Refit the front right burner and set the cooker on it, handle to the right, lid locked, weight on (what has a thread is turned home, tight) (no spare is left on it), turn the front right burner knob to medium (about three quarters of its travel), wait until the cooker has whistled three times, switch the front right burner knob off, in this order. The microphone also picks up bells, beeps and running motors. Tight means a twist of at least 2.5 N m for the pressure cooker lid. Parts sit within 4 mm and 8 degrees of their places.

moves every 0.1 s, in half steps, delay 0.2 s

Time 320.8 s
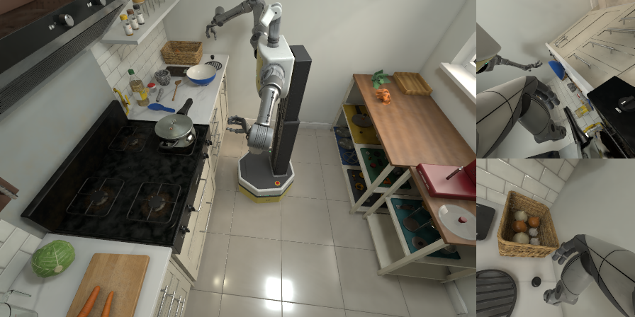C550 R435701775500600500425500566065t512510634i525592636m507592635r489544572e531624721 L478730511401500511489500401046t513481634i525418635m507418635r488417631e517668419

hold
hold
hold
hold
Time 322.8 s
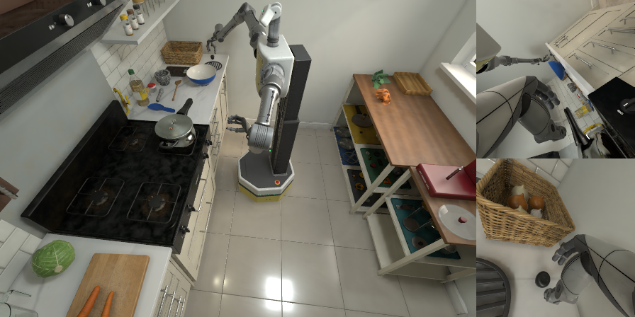C550 R431736784500600500425500566061t512513634i525589636m507589635r489544572e512640724 L478731511401500511489500401046t513481634i525418635m507418635r488417631e517668420

hold
hold
hold
R503512497t500502500i500499500m500498500
R503528497499498502500t501505500i500495500m500495500
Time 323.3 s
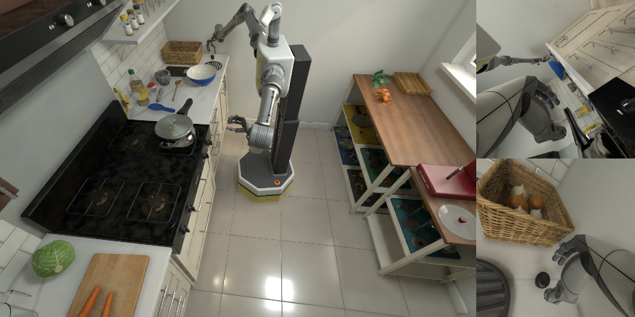C550 R431736784500600500425500566061t512513634i525589636m507589635r489544572e512640724 L478731511401500511489500401046t513481634i525418635m507418635r488417631e517668420

R501534498
R499532497500500500500t501504500i500495500m500495500
R502532496t500504500i500498500m500498500
R502528496t501514498i500493499m500493499r500500497
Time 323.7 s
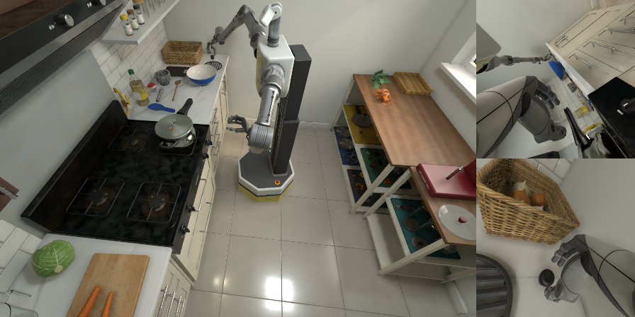C550 R431743784500600500425500566051t513517634i525584636m507584635r489544572e510644724 L478731511401500511489500401046t513481634i525418635m507418635r488417631e517668420

R503516499t500501500i500499500m500499500r500500499
Rm500501500r500500501
hold
Rt500501500i500498500m500498500r500500501
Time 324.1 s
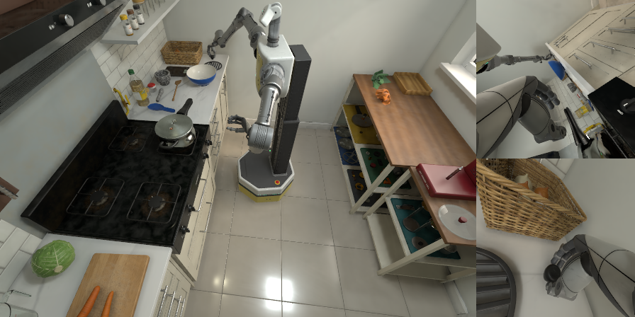C550 R431748784500600500425500566044t514522634i525582636m507581635r489543570e509647724 L478731511401500511489500401046t513481634i525418635m507418635r488417631e517668420

Rt501505500i500494500m500495500
hold
Rt501504500i500494500m500496500
Rt501503500i500494500m500496500
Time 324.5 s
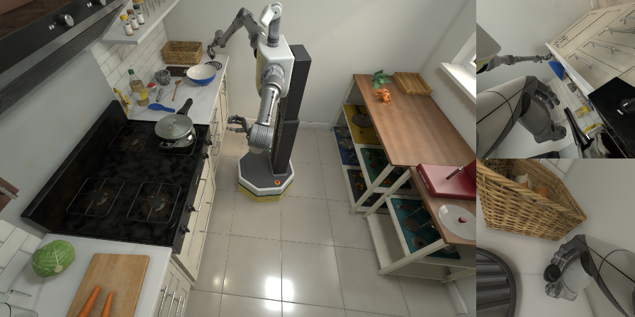C550 R431748784500600500425500566036t514525634i525577636m507578635r489544572e509647724 L478731511401500511489500401046t513481634i525418635m507418635r488417631e517668420

Rt500503500i500494500m500496500
Rt500499500i500499499m500496500
Rm500496500
Rm500495500
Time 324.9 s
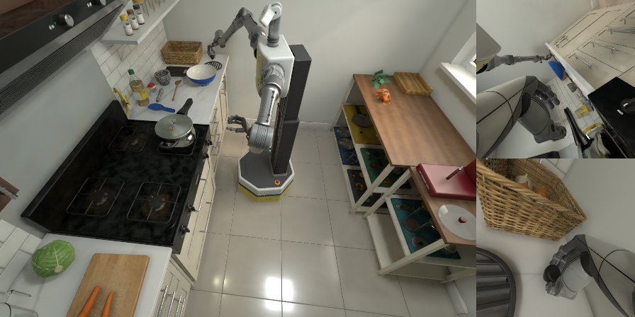C550 R431748784500600500425500566033t514525634i526573636m507574635r489544572e509647724 L478731511401500511489500401046t513481634i525418635m507418635r488417631e517668420

Rt501510498i499495499m500498499r500500499
Rt502522495i499489498m500494497r500500497
Rt502524494i499489498m499493496r500500497
Rt502526493i498486497m499489496r500500497
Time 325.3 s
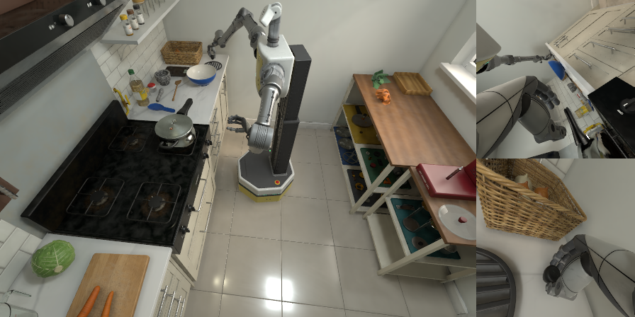C550 R431748784500600500425500566030t515526634i526573635m507572635r489544570e509647724 L478731511401500511489500401046t513481634i525418635m507418635r488417631e517668420

Rt503529491i498483495m499488495r500500497
Rt503530489i497482494m500487495r500500497
Rt503532489i497480494m500486495r500500497
Rt503532489r500501497
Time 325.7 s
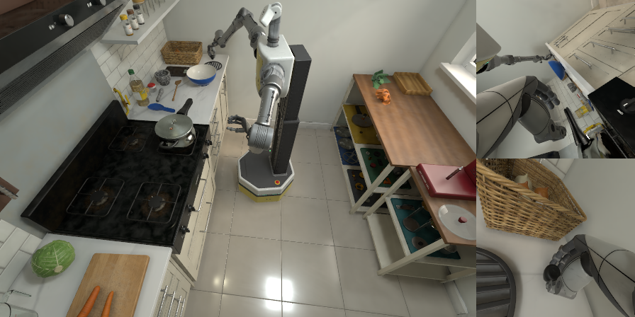C550 R431748784500600500425500566028t515528634i526573635m506571634r489544566e509647724 L478731511401500511489500401046t513481634i525418635m507418635r488417631e517668420

R503492497t503531489r500501497
R508466497t503532489r500501497
R510436498t503532489
R512416497t503534487i497480493m500486494r500501498
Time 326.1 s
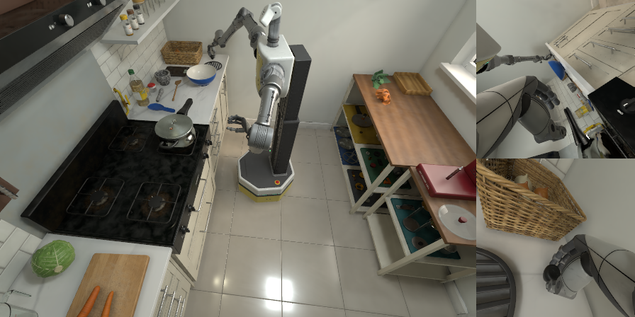C550 R431745784500600500425500566028t515527634i526573636m506570635r489545562e510645724 L478731511401500511489500401046t513481634i525418635m507418635r488417631e517668420

R516408494t504538485i497477492m500484493
R516406494t504542482i496475491m500482492r500502499
R514408493t505544480i496474490m499481491
R512410488t505544480
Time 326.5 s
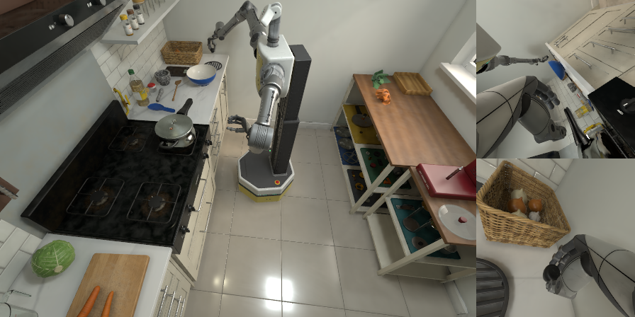C550 R434727784500600500425500566027t515528634i527572636m507570635r489546560e518634723 L478731511401500511489500401046t513481634i525418635m507418635r488417631e517668420

R511412479500498500500t505543480
R508416460500494500500t505543481m500482492
R504424441498492499500t505543481
R496438418498490499500t505543481e543478492
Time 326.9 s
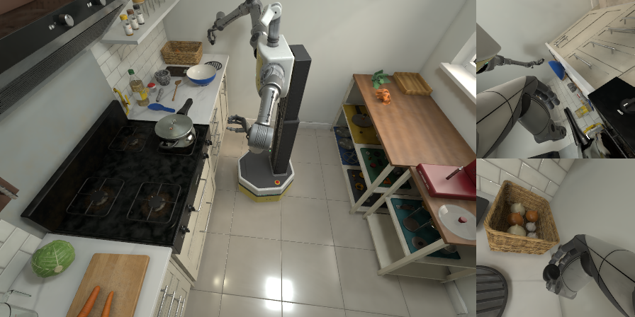C550 R436708779500600500423500564026t515528634i528572636m506569634r489547560e528625722 L478731511401500511489500401046t513481634i525418635m507418635r488417631e517668420

R492454403500488500500t505543481e540486493
R488466395500486500500t505543481i494473490
R488472390498486499500t505543480
R488474390497486501500t505543480
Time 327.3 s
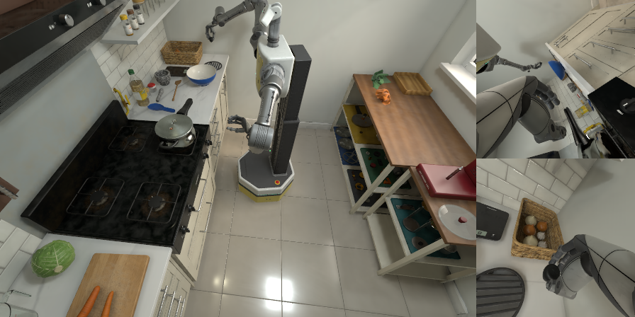C550 R434698760500600501418499558026t515528634i529572636m506569634r489547560e536621720 L478731511401500511489500401046t513481634i525418635m507418635r488417631e517668419

R488474390497486501500t505543480i493473489
R488474390498486499500t505543481
R488476390498486499500t505543481
R486476390498486499500t505543481
